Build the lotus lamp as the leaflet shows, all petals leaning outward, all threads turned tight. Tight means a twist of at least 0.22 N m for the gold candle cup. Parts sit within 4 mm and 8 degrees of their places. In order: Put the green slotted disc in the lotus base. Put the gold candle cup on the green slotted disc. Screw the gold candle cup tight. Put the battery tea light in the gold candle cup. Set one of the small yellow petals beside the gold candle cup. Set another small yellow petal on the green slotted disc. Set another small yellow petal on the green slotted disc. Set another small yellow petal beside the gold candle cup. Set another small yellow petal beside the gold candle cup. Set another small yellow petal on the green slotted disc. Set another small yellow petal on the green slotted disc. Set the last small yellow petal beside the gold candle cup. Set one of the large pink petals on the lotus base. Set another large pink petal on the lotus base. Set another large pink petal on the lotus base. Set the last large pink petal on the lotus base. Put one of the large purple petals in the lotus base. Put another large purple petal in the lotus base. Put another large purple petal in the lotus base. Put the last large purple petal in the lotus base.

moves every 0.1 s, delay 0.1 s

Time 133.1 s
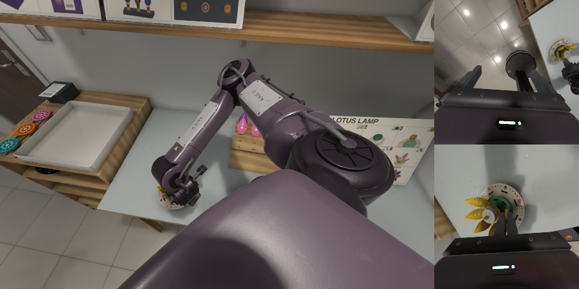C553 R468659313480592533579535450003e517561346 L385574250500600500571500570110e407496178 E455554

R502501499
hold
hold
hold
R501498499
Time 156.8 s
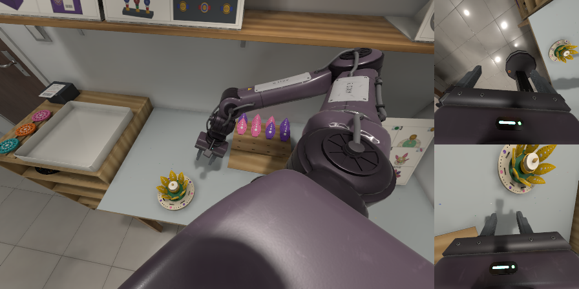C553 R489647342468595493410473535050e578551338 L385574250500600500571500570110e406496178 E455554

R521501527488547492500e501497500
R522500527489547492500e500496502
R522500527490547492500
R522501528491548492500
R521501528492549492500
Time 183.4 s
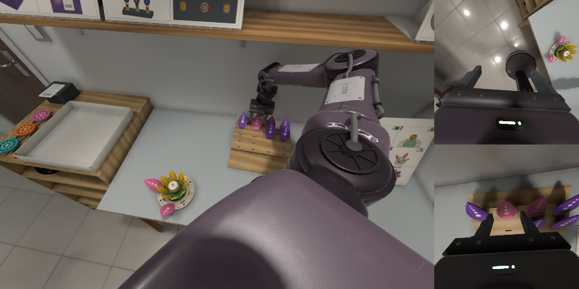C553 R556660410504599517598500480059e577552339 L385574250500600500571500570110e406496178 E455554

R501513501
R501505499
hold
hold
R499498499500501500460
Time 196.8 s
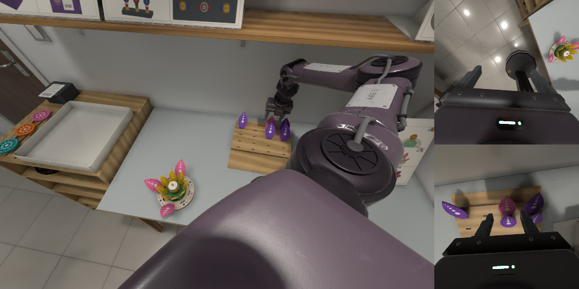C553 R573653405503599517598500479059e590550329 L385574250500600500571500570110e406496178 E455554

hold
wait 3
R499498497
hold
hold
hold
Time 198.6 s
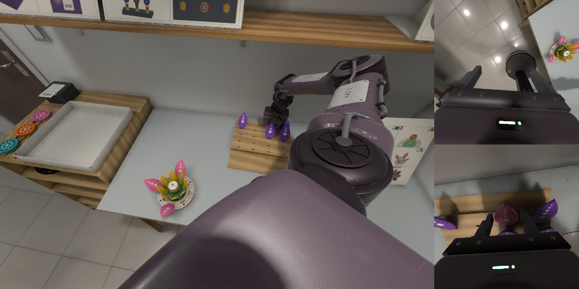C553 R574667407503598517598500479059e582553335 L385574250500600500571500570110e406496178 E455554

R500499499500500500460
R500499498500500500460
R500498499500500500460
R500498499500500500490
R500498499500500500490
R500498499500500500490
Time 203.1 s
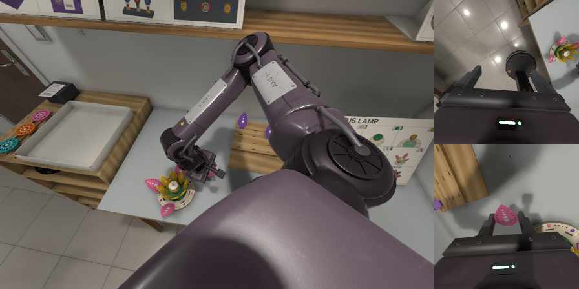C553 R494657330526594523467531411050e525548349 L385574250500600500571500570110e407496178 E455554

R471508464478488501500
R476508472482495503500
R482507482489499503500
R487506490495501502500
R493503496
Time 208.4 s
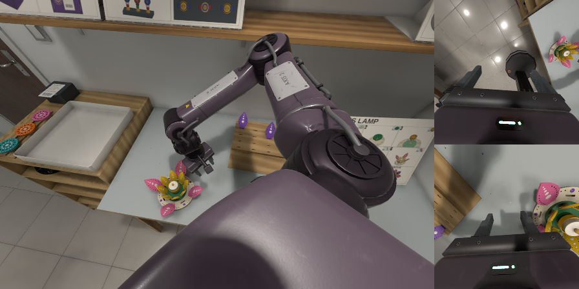C553 R491655337520598510421522443060e536549350 L385574250500600500571500570110e407496178 E455554

R516499529509549507500
R517499529508548507500
R518499529508548507500
R518499529508549507500
R518499529507549507500
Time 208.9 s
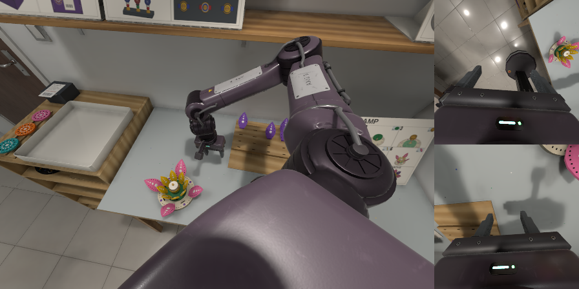C553 R500655354516598509407512535060e553550349 L385574250500600500571500570110e407496178 E455554

R517499529507549507500e518499496
R517498528507549507500
R517498528506549507500
R518498528505549507500
R519498527505549507500
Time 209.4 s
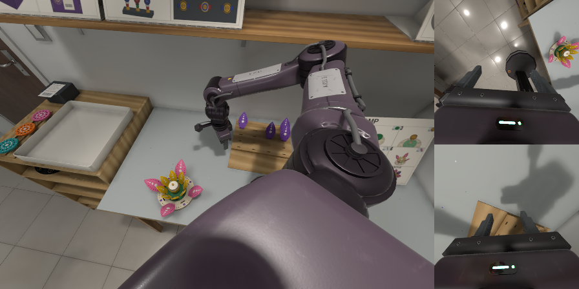C553 R510654371511599509476494597060e564550345 L385574250500600500571500570110e407496178 E455554

R519498527505549507500
R519498527504549507500
R518498528503549507500e503499499
R519499528503549507500
R518498528503549506500
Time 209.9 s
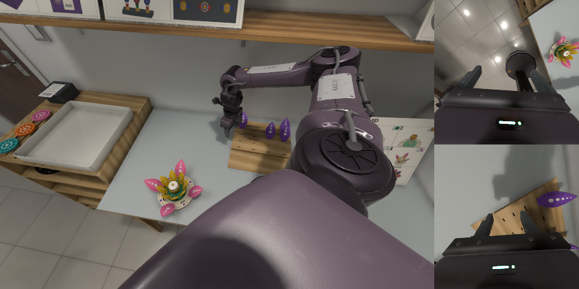C553 R520654387506599508566490575060e570551343 L385574250500600500571500570110e407496178 E455554

R519499527502549506500
R520498529500546506500
R522498531498540505500
R520498530496528504500
R517498527496516502500
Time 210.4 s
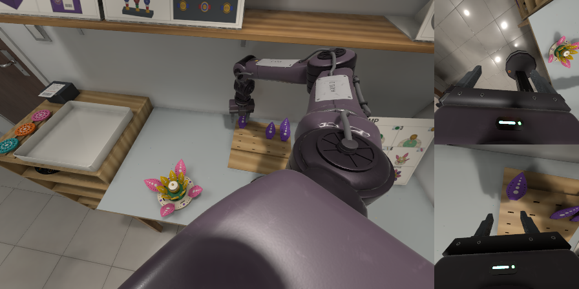C553 R531653404502600505600498495060e567554344 L385574250500600500571500570110e407496178 E455554

R512497520497508501500
R508496514
R505496507
hold
hold
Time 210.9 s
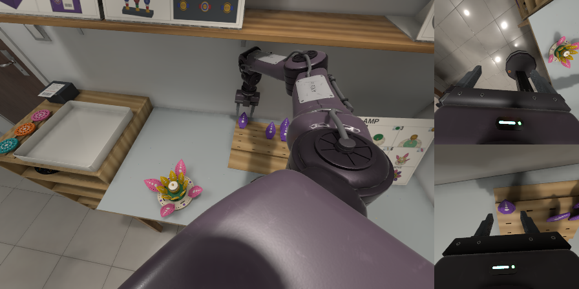C553 R538653414500600500598500479060e557556347 L385574250500600500571500570110e407496177 E455554

hold
hold
hold
R499499497
R499498496
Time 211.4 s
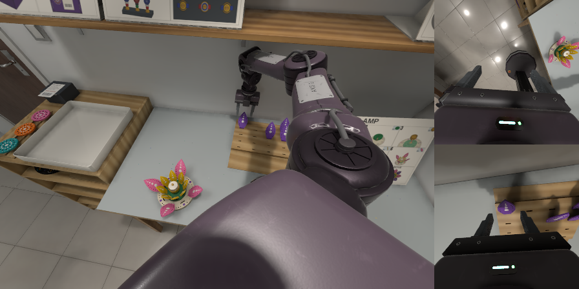C553 R538652415500600500598500479060e556556347 L385574250500600500571500570110e407496177 E455554

hold
hold
hold
R499512499
R500525499e481512504
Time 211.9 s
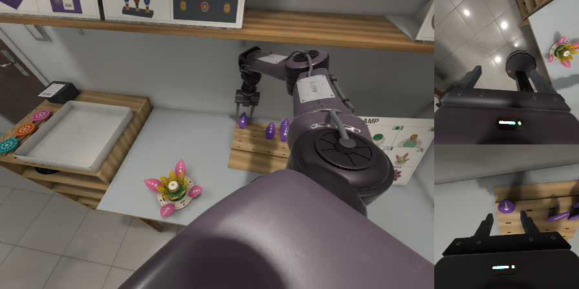C553 R537652414500600500598500479060e557556347 L385574250500600500571500570110e407496178 E455554

R500530498e479515503
R500527499500500500500e479518501
R500519498
R500508498
R500501498
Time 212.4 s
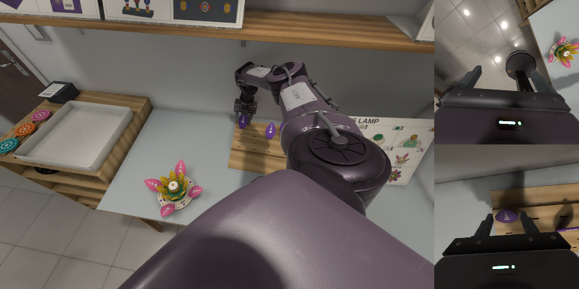C553 R538667414500600500598500479060e549563347 L385574250500600500571500570110e407496177 E455554

hold
hold
R500499497500500500460
R500499498500500500460
R500499498500500500460
hold
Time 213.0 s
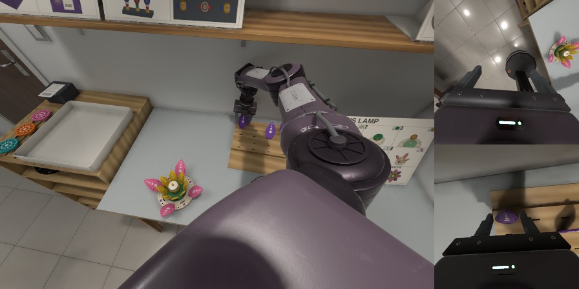C553 R537668414500600500598500479060e548564348 L385574250500600500571500570110e407496177 E455554

R500498497501500500460
R500498497501500500490
R500498498500500500490
R500499498499500500490
hold
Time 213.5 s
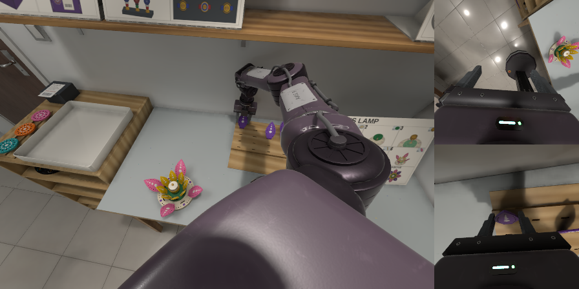C553 R537667414500600500598500479050e549564347 L385574250500600500571500570110e407496177 E455554

hold
hold
hold
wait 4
R501498497
hold
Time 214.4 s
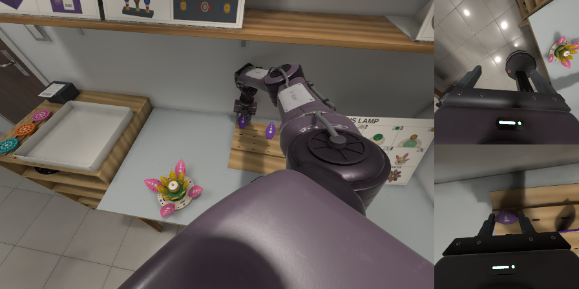C553 R537668415500600499598500479050e547564348 L385574250500600500571500570110e407496177 E455554

hold
R500494497
R500490497
R500487498
R499486496
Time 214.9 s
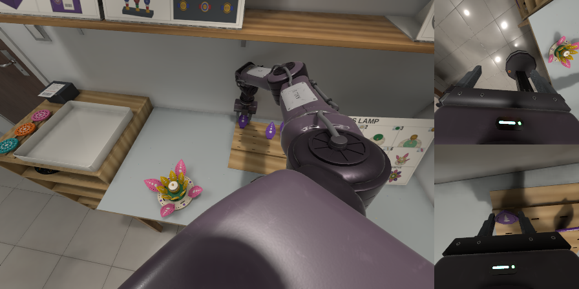C553 R538666414500600500598500479050e550563347 L385574250500600500571500570110e407496177 E455554

R489488485
R477491471
R468492460
R463491454500499500500
R458491452500494500500e508492498
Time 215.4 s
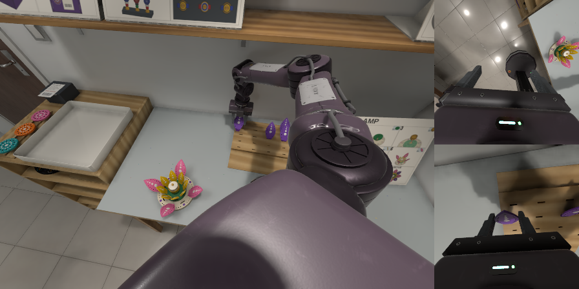C553 R528661404500600500598500479050e561558345 L385574250500600500571500570110e407496177 E455554

R454491454499487501500
R451490456499475501500
R451490457499465501500
R451489458500460501500
R451488459500457501500
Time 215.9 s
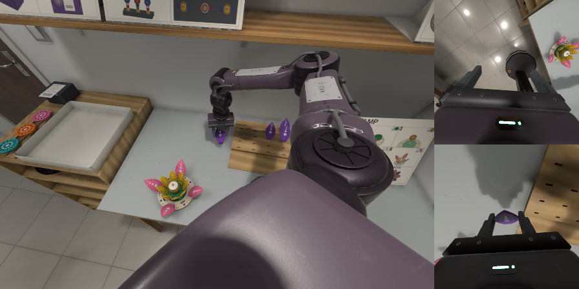C553 R503656380500600500599501516050e561556346 L385575250500600500571500570110e407496178 E455554

R450488459500456501500e468496508
R450488459500456502500e462495508
R451487459500456502500e460495506
R452487458500457501500
R454487456500457501500
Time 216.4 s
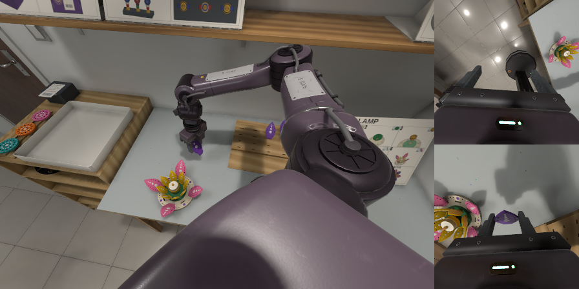C553 R475649357497600499553502585050e545553350 L385574250500600500571500570110e407496178 E455554

R455487455500457502500
R457486453501456503500e454492496
R459485452501457503500e454489493
R462485450501462502500e452484488 Le499499503
R464488449501469502500e451483483
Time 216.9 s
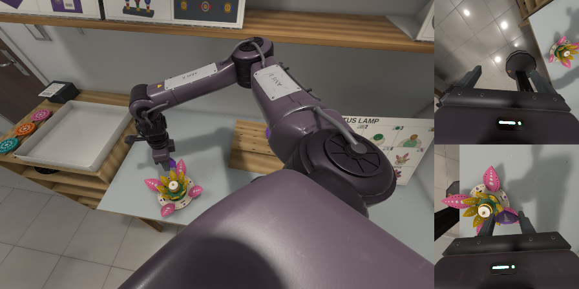C553 R450642333496600497472502596050e521549348 L385574250500600500571500570110e407496178 E455554

R469497452500481501500
R476508457500491501500
R491523466
R504533475
R513537486
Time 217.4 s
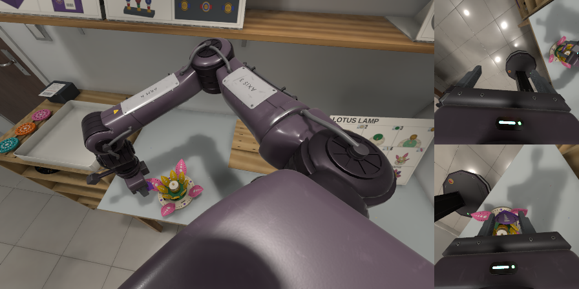C553 R435644308496600497442500582050e501548341 L385574250500600500571500570110e408495178 E455554

R515535495
R511528501
R507520504
R504511503
hold
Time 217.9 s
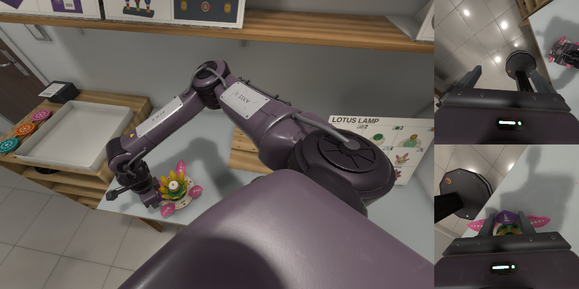C553 R440661305495600497442500582050e501558340 L385574250500600500571500570110e408495178 E455554

hold
hold
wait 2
R501499502
R502499502
R502500501
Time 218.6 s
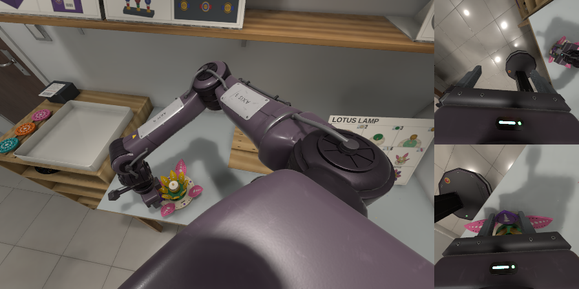C553 R440662306495600497443500582050e501559340 L385574250500600500571500570110e408496178 E455554

hold
hold
hold
R501501500
R502503500
R502505500
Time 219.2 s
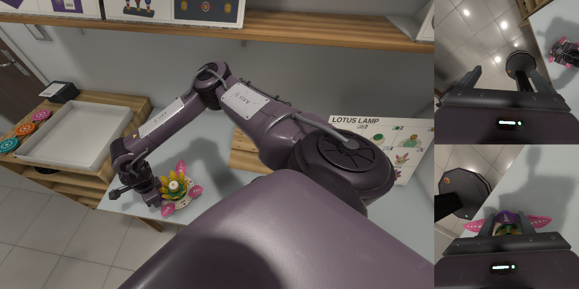C553 R440663306495600497443500582050e501559340 L385574250500600500571500570110e408495178 E455554

R501505500
R501503500
R501501500500500500500
hold
hold
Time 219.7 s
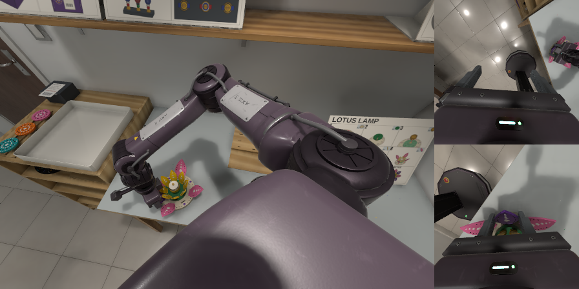C553 R441665306495600497443500582050e501560340 L385574250500600500571500570110e408495178 E455554

R501503500501500498500
R500507499502500497510
R501505500502500498506
R501501500
hold
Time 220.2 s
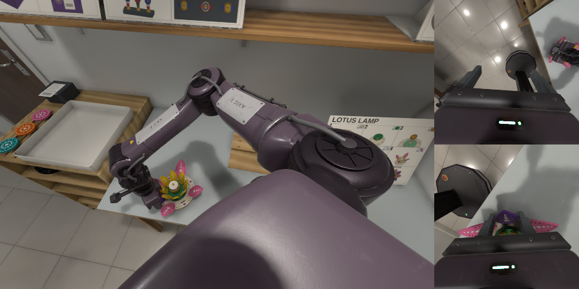C553 R440667306499600499443501582050e498561338 L385574250500600500571500570110e408495178 E455554

hold
hold
hold
R502494499
R502488500
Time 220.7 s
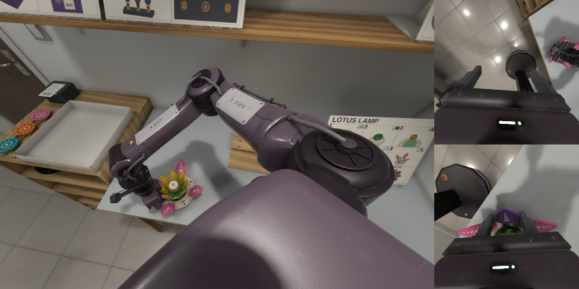C553 R440667306499600499443500582056e498561338 L385574250500600500571500570110e408495178 E455554

R501484500
R502480501
R504472502
R509465505
R521463514
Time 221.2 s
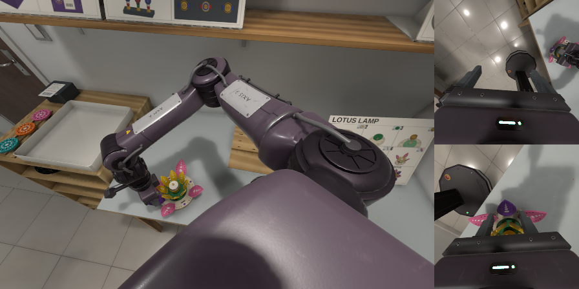C553 R441655307498600499443500582056e501556340 L385574250500600500571500570110e408496178 E455554

R534466523e536477519
R545476530500502500500
R551489534500506499503
R553498535500514499500
R552501535500523499500e560500507
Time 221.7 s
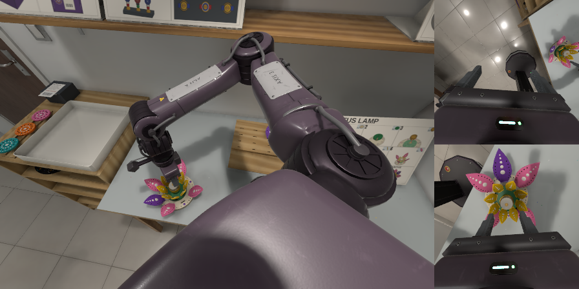C553 R463642321499600499449500586056e523547349 L385574250500600500571500570110e407496178 E455554

R552503535499531499500e560501501
R552503535500535499500e559503496
R553504535500537499500e557503491
R552503535500538500500e553502486
R551502534500538500500e549502482
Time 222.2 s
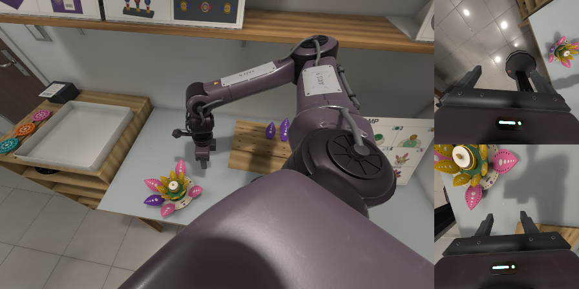C553 R492644341499600499510501599059e558548348 L385574250500600500571500570110e407496178 E455554

R552503534500538499500e543503480
R552503535500538499500e538502480
R551503535500538499500
R551503535501538499500
R552503534501538499500
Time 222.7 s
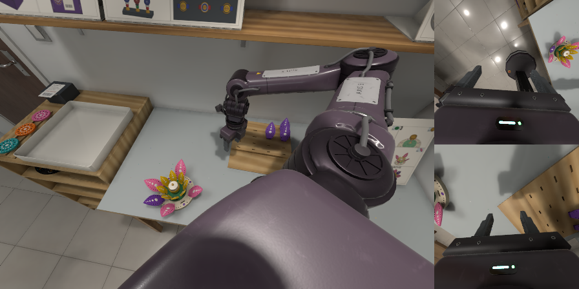C553 R520646361499600499575501566059e582549336 L385574250500600500571500570110e407496178 E455554

R551502534500538500500
R551502534500537500500
R551502534500536499500
R550503534501533499500
R547503532501524499500
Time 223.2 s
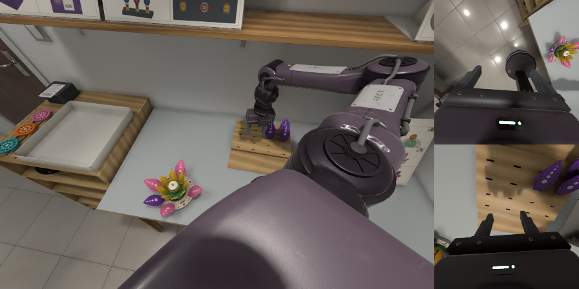C553 R549648381500600499600500500059e591550328 L385574250500600500571500570110e406496178 E455554

R543503529501515500500
R536504524501508500500
R529504519
R520505512
R512506507
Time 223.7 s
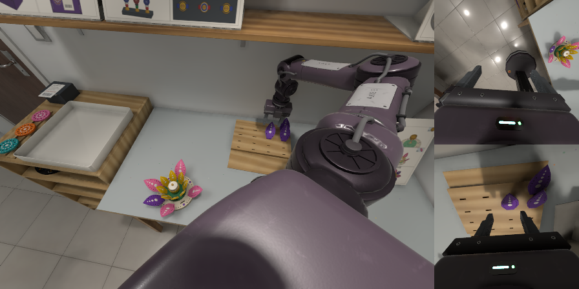C553 R570651394500600500598500479059e589550329 L385574250500600500571500570110e406496178 E455554

R505503503
R502500500
hold
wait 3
R499499498
R498498497
